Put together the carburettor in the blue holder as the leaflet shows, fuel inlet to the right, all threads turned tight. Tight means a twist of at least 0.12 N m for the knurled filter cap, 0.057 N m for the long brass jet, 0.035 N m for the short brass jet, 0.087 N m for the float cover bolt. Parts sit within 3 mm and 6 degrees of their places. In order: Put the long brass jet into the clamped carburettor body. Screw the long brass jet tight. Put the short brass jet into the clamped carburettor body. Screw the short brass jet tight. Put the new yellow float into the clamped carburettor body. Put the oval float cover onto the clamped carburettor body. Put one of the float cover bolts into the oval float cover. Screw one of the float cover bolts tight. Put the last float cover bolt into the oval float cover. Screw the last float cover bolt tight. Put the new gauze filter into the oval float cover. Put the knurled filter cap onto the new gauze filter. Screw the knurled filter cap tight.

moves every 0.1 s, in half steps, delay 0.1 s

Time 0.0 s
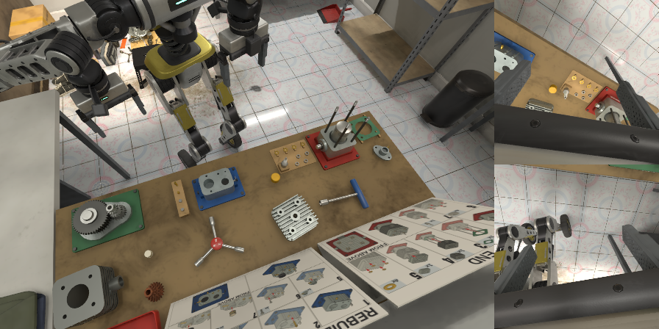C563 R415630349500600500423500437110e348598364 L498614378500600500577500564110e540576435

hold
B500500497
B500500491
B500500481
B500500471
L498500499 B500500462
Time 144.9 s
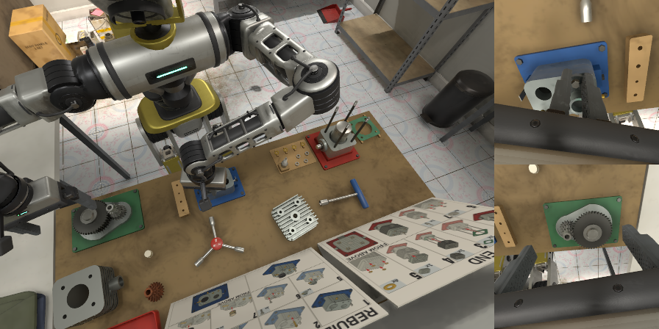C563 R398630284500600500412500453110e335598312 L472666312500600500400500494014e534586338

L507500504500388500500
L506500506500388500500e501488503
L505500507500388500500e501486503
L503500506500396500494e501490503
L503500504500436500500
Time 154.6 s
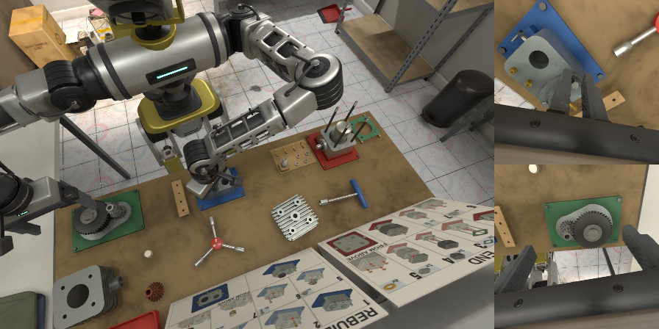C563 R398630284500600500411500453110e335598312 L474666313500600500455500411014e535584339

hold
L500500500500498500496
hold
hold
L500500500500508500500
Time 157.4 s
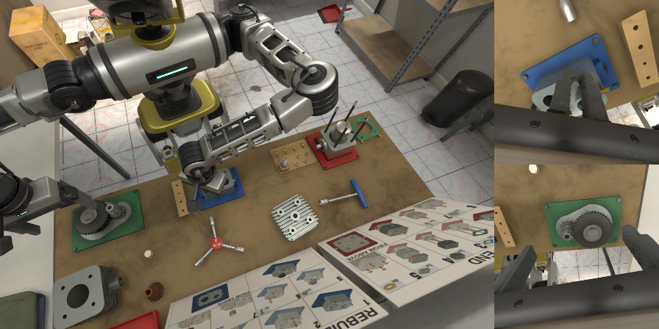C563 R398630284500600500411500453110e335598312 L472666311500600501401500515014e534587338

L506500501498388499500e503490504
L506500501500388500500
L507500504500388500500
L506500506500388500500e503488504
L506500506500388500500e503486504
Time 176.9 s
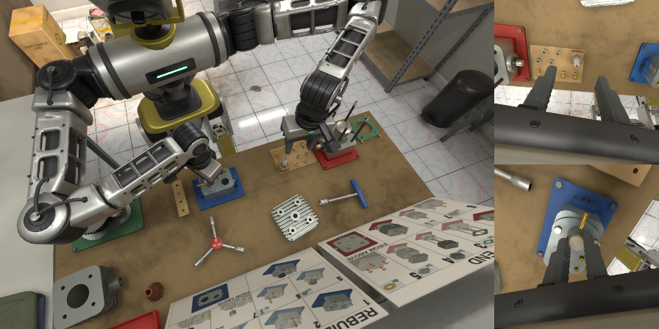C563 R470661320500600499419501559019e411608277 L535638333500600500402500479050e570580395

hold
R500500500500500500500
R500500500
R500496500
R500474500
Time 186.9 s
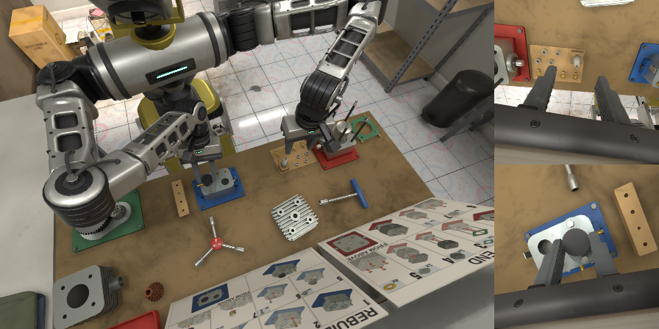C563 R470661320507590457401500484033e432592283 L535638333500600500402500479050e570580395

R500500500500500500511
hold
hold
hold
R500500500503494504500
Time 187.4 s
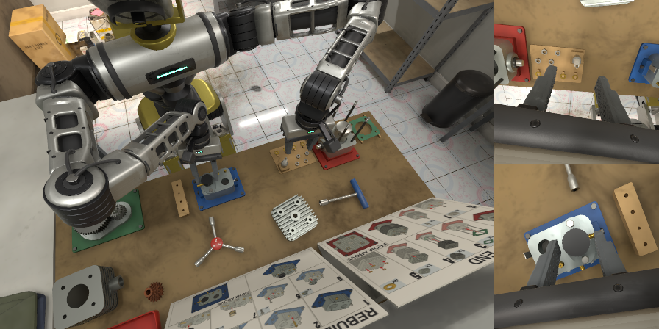C563 R470661320507590457401500484044e432592283 L535638333500600500402500479050e570580395

R500502500513460518500
R501502498525426534500
R501500498531410535500
R500500500531404530500e444484481
R500500500532402524500
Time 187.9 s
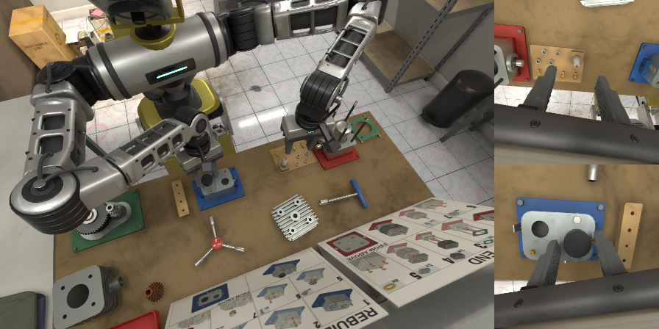C563 R470662320504597477425488434044e423589280 L535638333500600500402500479050e570580395

R500498500533404518500
R500498500527426510460
R500500500514462503460
R499500502504488500460
hold
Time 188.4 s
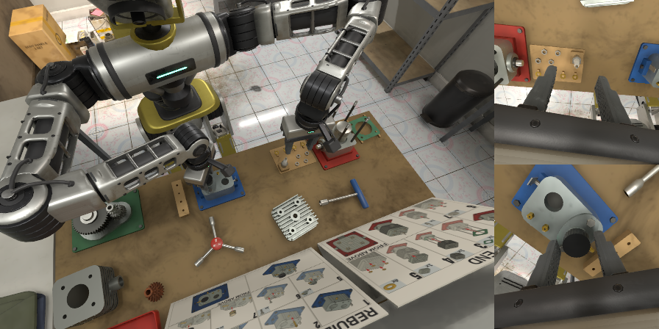C563 R470661320500600501479501402044e413590277 L535638333500600500402500479050e570580396

R500500500
R502500501500502500467
hold
hold
R500500500500524500500
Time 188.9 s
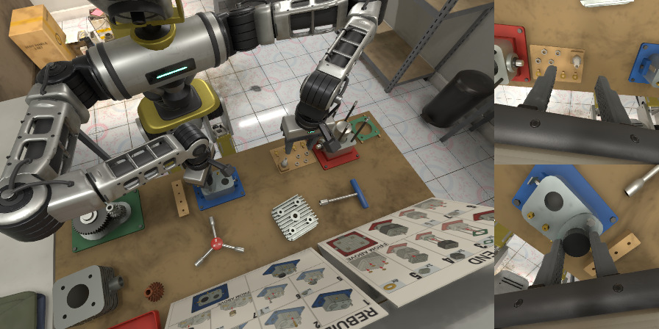C563 R469661320500600501478501402033e413590277 L535638333500600500402500479050e570580395

R500500500500568500500e502494501
R500500500499600502500
R500500500499610502500
R500500500500610500500
R500500500500610500500
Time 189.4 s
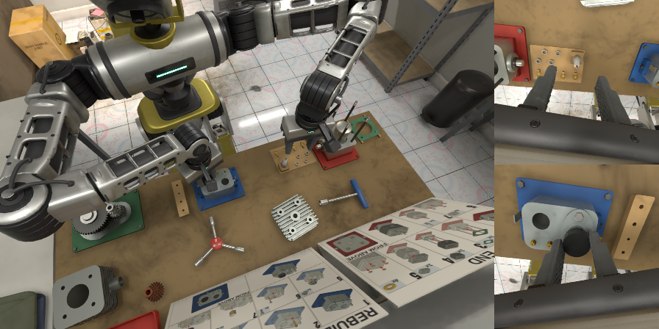C563 R469661320500600500418500443033e413590277 L535638333500600500402500479050e570580395

R500500500499610502500e505494503
R500500500499610502500
R500500500500610500500
R500500500500612500500
R500500500500612500500
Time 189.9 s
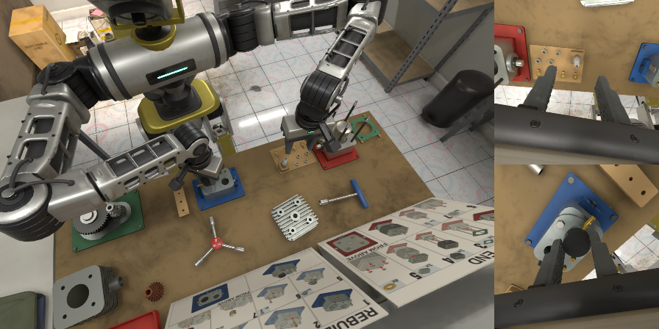C563 R470661320500600500409500541033e413590277 L535638333500600500402500479050e570581396

R500500500500610500500
R500500500500610500500
R500500500500612500500e504494502
R500500500500612500500
R500500500500610500500
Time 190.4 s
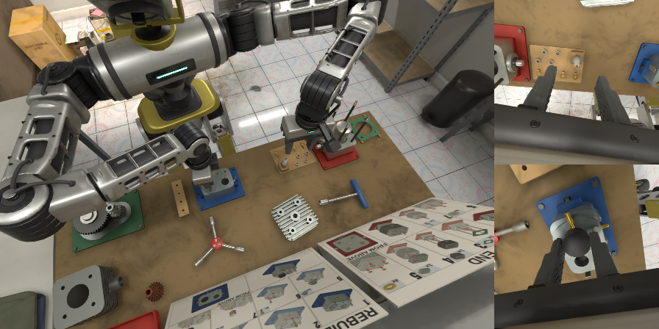C563 R470661320500600500490500599033e414590277 L535638333500600500402500479050e570580396

R500500500500610500500
R500500500500610500500
R499500502500610500500
R499500502500612500500e502496501
R499500502500612500500
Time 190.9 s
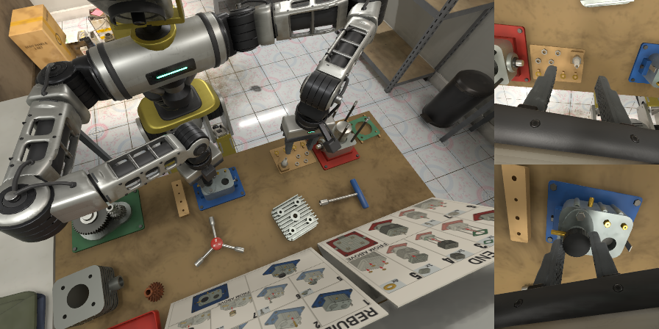C563 R470661320500600500580500560033e414591277 L535638333500600500402500479050e570580396

R499500502500610500500
R499500502500610500500
R499500502500610500500
R499500502501586498500
R500500500501542498500
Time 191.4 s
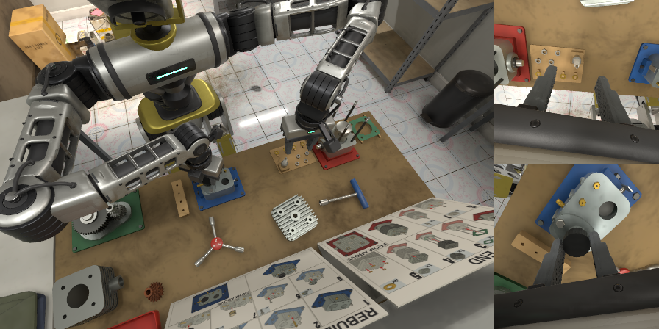C563 R470661320500600500593500464033e413591277 L535638333500600500402500479050e570580396

R500500500500512500510
R500500500500502500508
hold
R500500500
hold
hold
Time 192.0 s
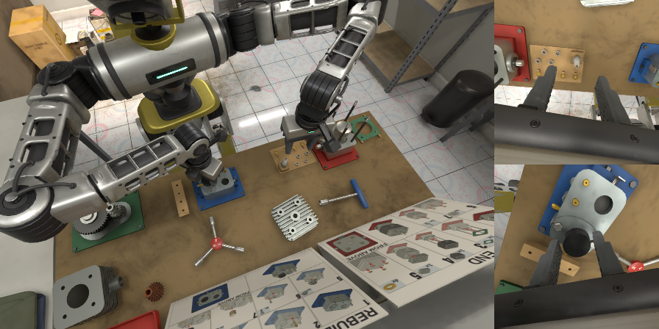C563 R469661320500600500589500454041e413592277 L535638333500600500402500479050e570580396

R500500500500452500500e502494501
R500500500500404500500
R500500500500386500500
R500500500500386500500
R500500500500386500500e502494501
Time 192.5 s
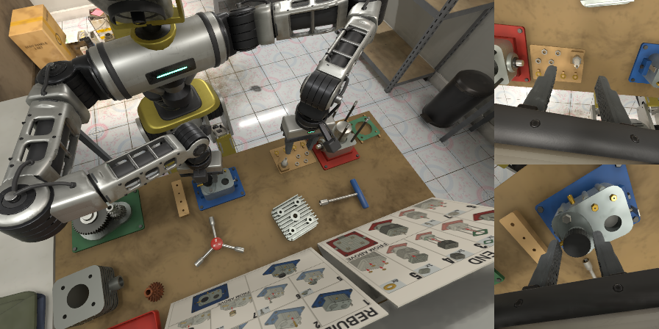C563 R469661320500600500598500519041e413591277 L535638333500600500402500479050e570580395

R500500500500386500500
R500500500500384500500
R500500500500384500500
R500500500500386500500
R500500500500386500500e500494500
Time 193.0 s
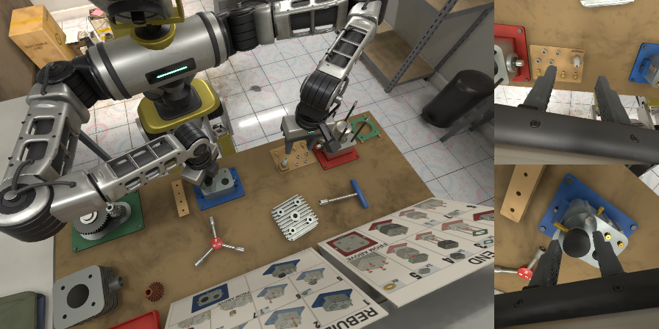C563 R469661320500600500530500595041e414591277 L535638333500600500402500479050e570580395

R500500500500386500500
R500500500500386500500
R500500500500384500500
R500500500500384500500
R500500500500386500500
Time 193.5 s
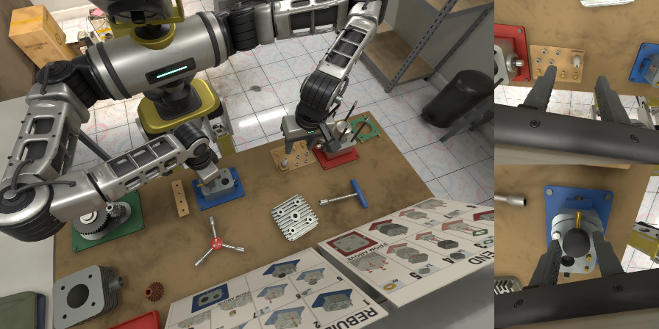C563 R469662320500600500430500572041e414590277 L535638333500600500402500479050e570580395

R500500500500386500500e500492500
R500500500500386500500
R500500500500386500500
R500500500500386500500
R500500500500384500500
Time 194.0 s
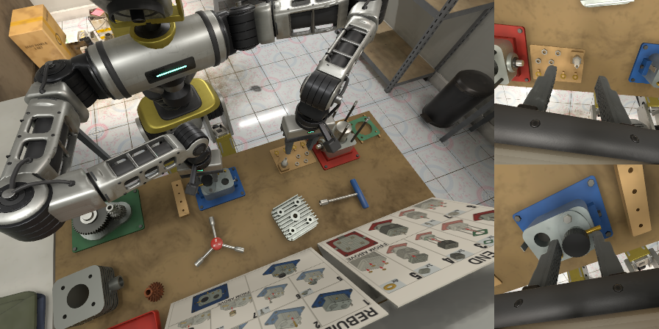C563 R469662320500600500404500474041e414590277 L535638333500600500402500479050e570580395

R500500500500384500500
R500500500500394500460
R500500500499434502500
R500500500499476502500
R500500500500496500500
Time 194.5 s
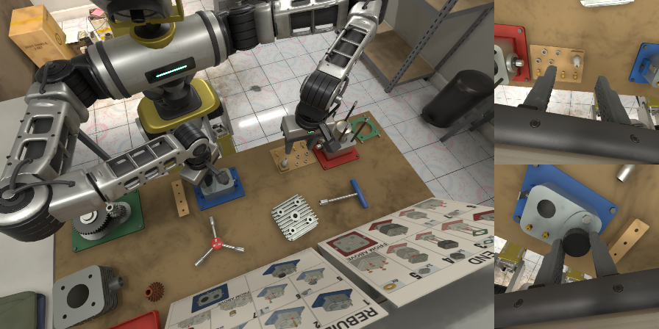C563 R469662320500600500455500411032e414590277 L535638333500600500402500479050e570580395

R500500500500508500500
R500500500500548500500e500494500
R500500500500592500500
R500500500500614500500
R500500500500616500500
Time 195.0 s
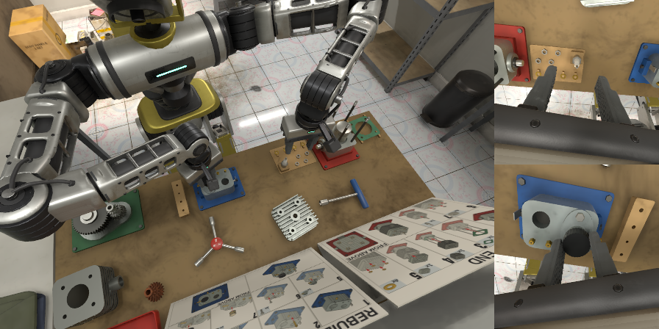C563 R469662320500600500420500440032e414589277 L535638333500600500402500479050e570580395

R500500500500616500500e500498500
R500500500500616500500
R500500500500616500500
R500500500500618500500 L500500500
R500500500500618500500e498498499
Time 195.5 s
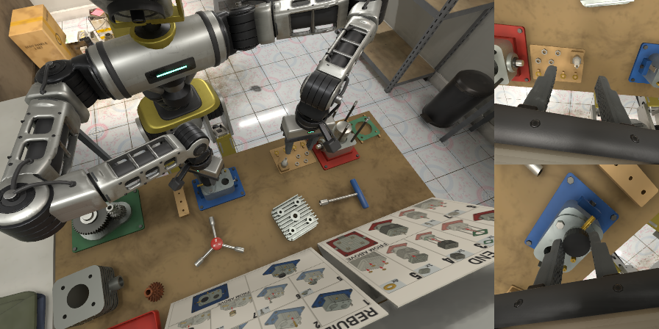C563 R470662320500600500410500543032e414590277 L535638333500600500402500479050e570580395

R500500500500616500500
R500500500500616500500
R500500500500616500500
R500500500500616500500e500498500
R500500500500618500500
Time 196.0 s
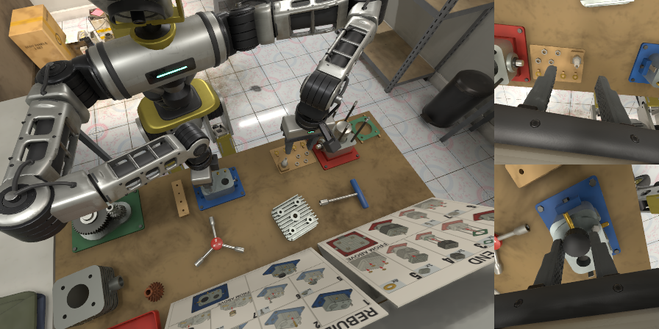C563 R470662320500600500507500600032e414591277 L535638333500600500402500479050e570580396

R499500502500618500500
R499500502500616500500
R499500502500616500500e500498500
R499500502500616500500
R499500502500616500500
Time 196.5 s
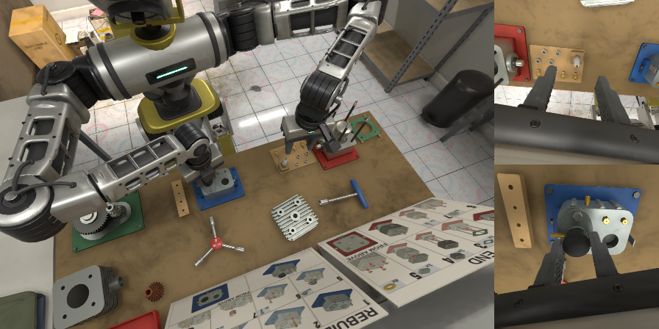C563 R470662320500600500592500540032e414591277 L535639333500600500402500479050e570580396

R499500502500616500500
R499500502502618501500e498500499
R499500502502610501500
R501500503500568500500
R501500503500524500510
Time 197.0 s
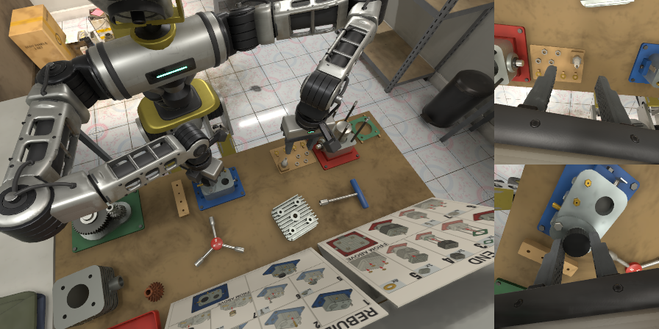C563 R469662320500600500587500451032e413591277 L535638333500600500402500479050e570580396

R501500503500504500509
R500500500
hold
hold
hold
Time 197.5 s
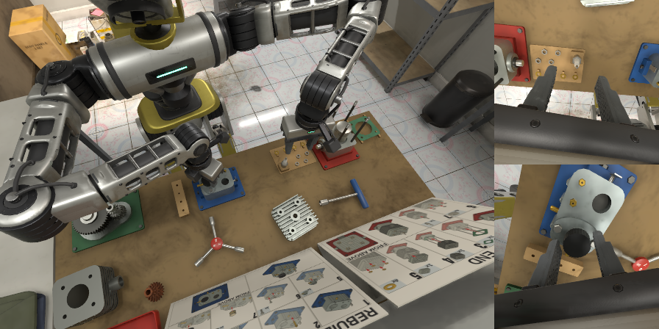C563 R469662320500600500585500447041e414592277 L535638333500600500402500479050e570580396

R500500500500452500500
R500500500500402500500
R500500500500384500500
R500500500500384500500e498494499
R500500500500384500500
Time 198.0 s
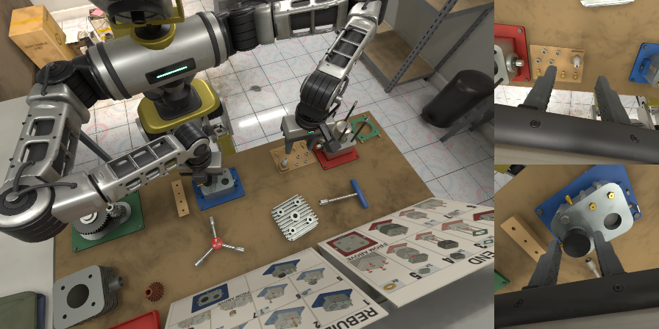C563 R469662320500600500597500523041e413591277 L535638333500600500402500479050e570580396

R500500500500382500500
R500500500500382500500
R500500500500384500500
R500500500500384500500e500492500
R500500500500384500500
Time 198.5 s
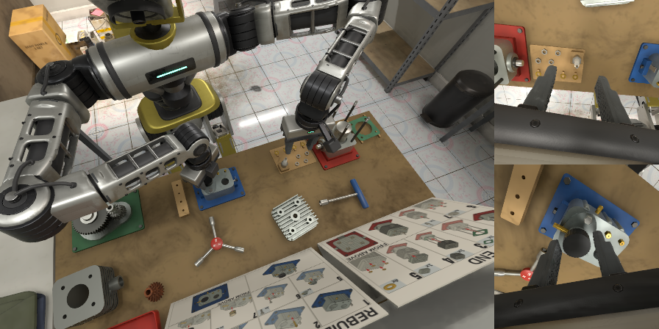C563 R469662320500600500524500597041e414591277 L535638333500600500402500479050e570580396

R500500500500384500500
R500500500500384500500
R500498500500384500500
R500500500500382500500
R500500500500382500500
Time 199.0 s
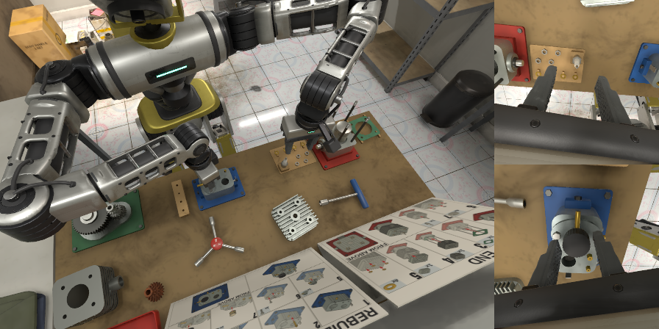C563 R469662320500600500425500566041e413591277 L535638333500600500402500479050e570580395

R500500500500384500500e503492504
R500500500500384500500
R500500500500384500500
R500498500500384500500
R500500500500384500500
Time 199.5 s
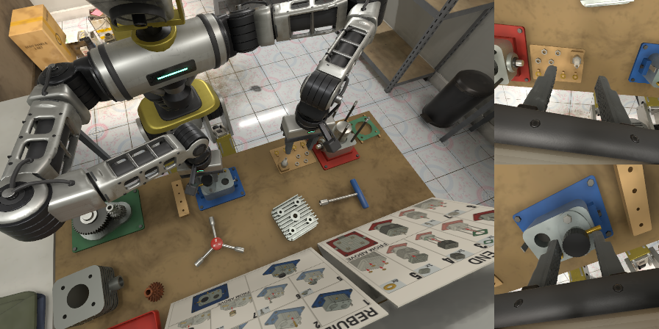C563 R469662320500600500403500475041e413590277 L535638333500600500402500479050e570581396

R502500501500384500500e505494503
R500500500500390500460
R500500500500430500500
hold
hold
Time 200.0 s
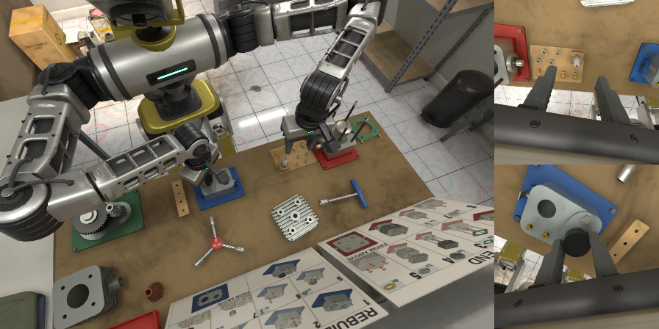C563 R469662320500600500456500410032e413589278 L535638333500600500402500479050e570581396

R500500500500508500500
R500500500500548500500
R500500500500592500500
R500500500500612500500
R500500500500616500500
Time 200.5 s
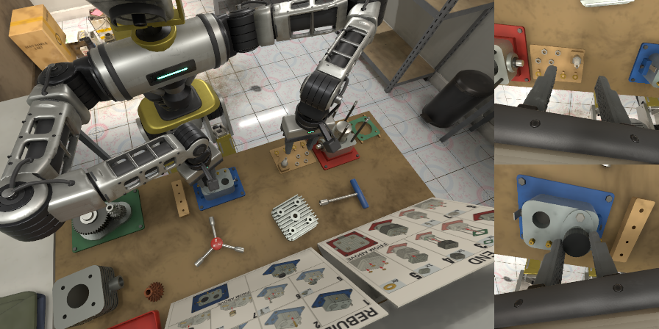C563 R470662320500600500421500439032e413590277 L535638333500600500402500479050e570581396

R500500500500618500500e504496502
R500500500500618500500
R500500500500616500500
R500500500500616500500
R500500500500616500500
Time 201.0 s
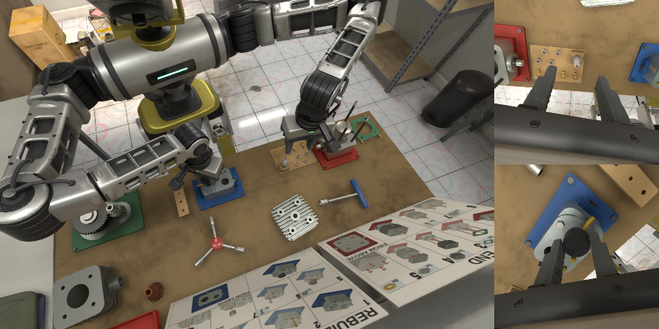C563 R470662320500600500415500552032e414590277 L535638333500600500402500479050e570581396

R500500500500616500500
R500500500500618500500e502496501
R500500500500618500500
R500500500500616500500
R500500500500616500500
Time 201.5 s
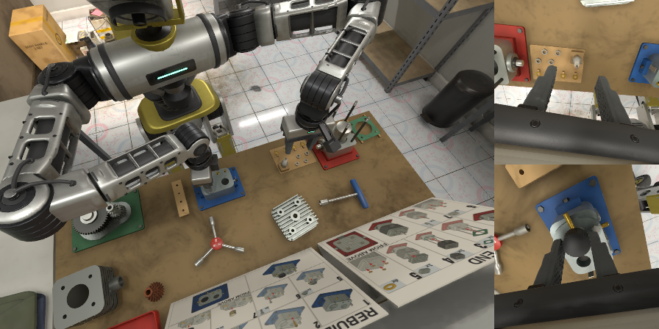C563 R470662320500600500496500600032e414590277 L535638333500600500402500479050e570581396

R500500500500616500500
R500500500500616500500
R500500500500616500500e502496501
R500500500500618500500
R499500502500618500500
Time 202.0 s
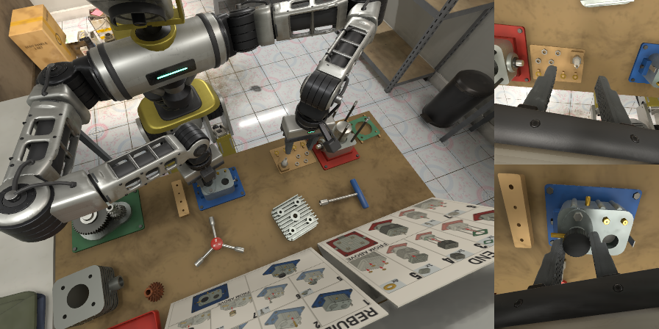C563 R470662320500600500592500540032e414591277 L535638333500600500402500479050e570580396

R500500500500616500500
R500500500500616500500
R500500500500608500500
R500500500500568500500
R500500500500526500510
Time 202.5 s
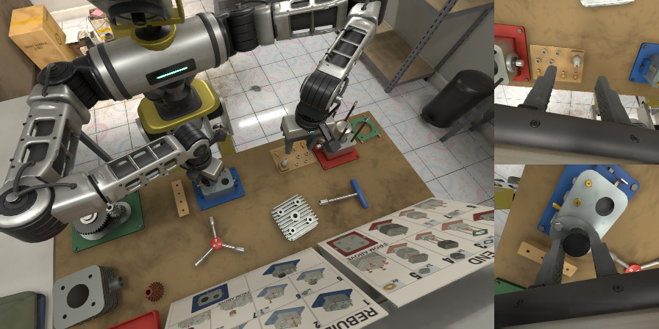C563 R470662320500600500588500452032e413592277 L535638333500600500402500479050e570581396

R500500500500504500509
hold
hold
R500500500500500500500
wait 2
R500500500500452500500e502492501
R500500500500404500500
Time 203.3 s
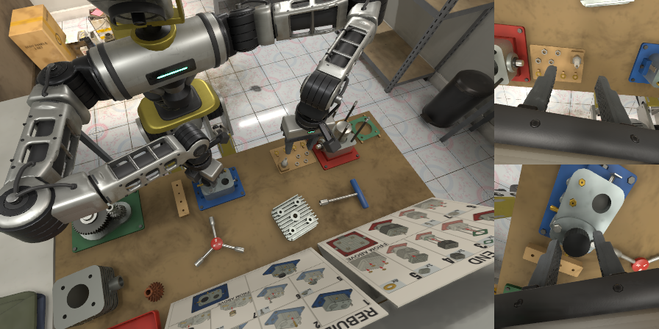C563 R470662320500600500585500448041e413592277 L535638333500600500402500479050e570581396

R500500500500386500500
R499502502500384500500
R500500500500382500500
R500500500500382500500e502492501
R500500500500384500500
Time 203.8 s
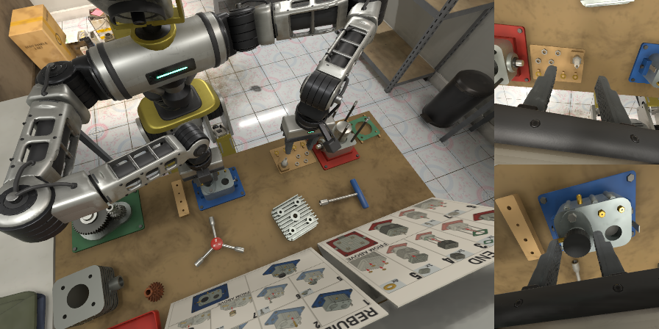C563 R470662320500600500584500554041e414591277 L535638333500600500402500479050e570580396

R500500500500384500500
R500500500500384500500
R500500500500384500500
R500500500500384500500
R500500500500384500500e498492499
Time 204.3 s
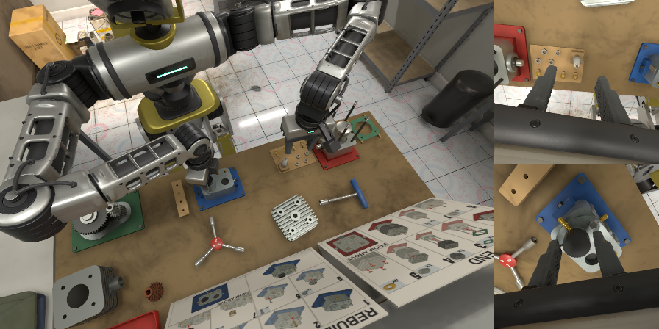C563 R469662320500600500503500600041e414591277 L535638333500600500402500479050e570580396

R500500500500384500500
R500500500500384500500
R500500500500384500500
R500500500500384500500
R500500500500384500500
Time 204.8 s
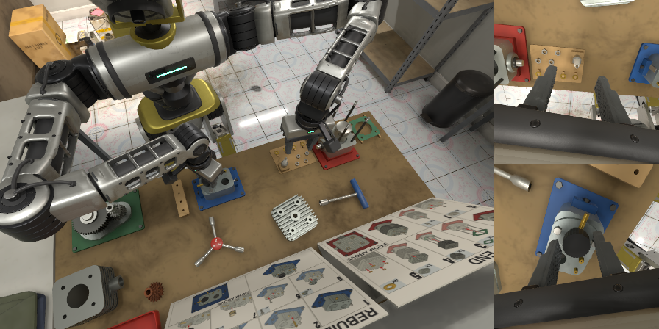C563 R469662320500600500413500549041e414590277 L535638333500600500402500479050e570580396

R500500500500384500500
R500500500500384500500e503492504
R500500500500384500500
R502498501499382502500
R500498500499390502460
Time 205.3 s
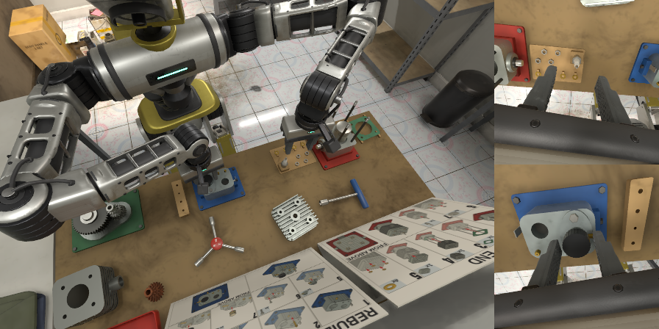C563 R470662320501600500423500437041e414590278 L535638333500600500402500479050e570581396

R500500500500432500500
hold
R500500500500496500500
R500500500500508500500
R500502500500550500500
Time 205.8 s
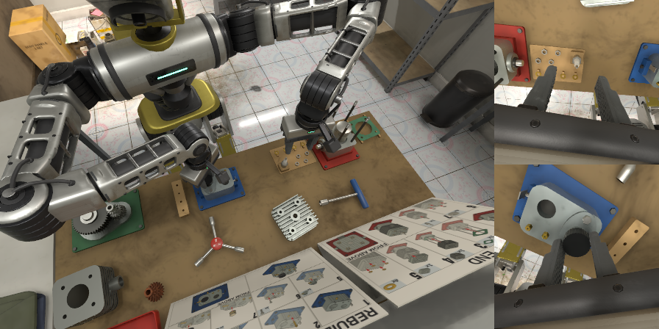C563 R469662320500600500455500411032e414590277 L535638333500600500402500479050e570581396

R500502500500592500500e504494502
R500502500500612500500
R500502500500616500500
R500502500500616500500
R500502500500618500500
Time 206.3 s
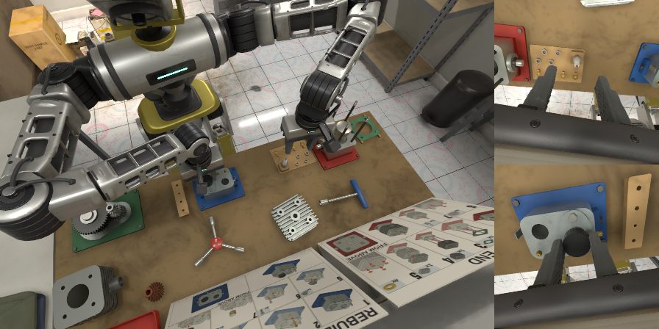C563 R470662320500600500405500469032e414589278 L535638333500600500402500479050e570581396

R500502500501618498500
R500500500501616498500
R500500500500616500500e504496502
R500500500500616500500
R500502500500616500500
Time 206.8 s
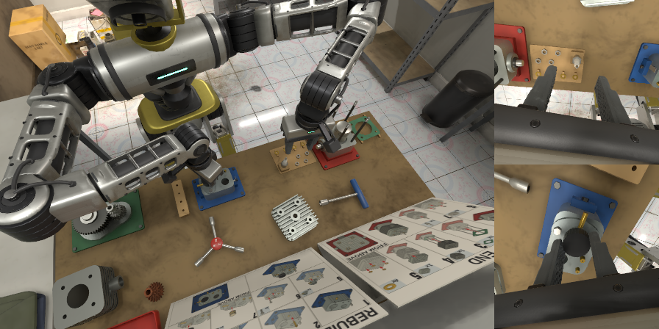C563 R470662320500600500429500570032e414590277 L535638333500600500402500479050e570581396

R500502500500618500500
R500500500500618500500
R500500500500616500500
R500500500500616500500
R500500500500616500500e504498502
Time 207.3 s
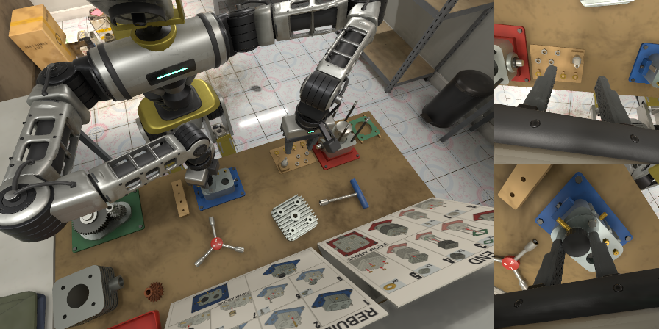C563 R470662320500600500529500596032e413591277 L535639333500600500402500479050e570581396

R500502500500616500500
R500502500500616500500
R500500500500618500500
R499500502500618500500
R499500502500616500500e502498501
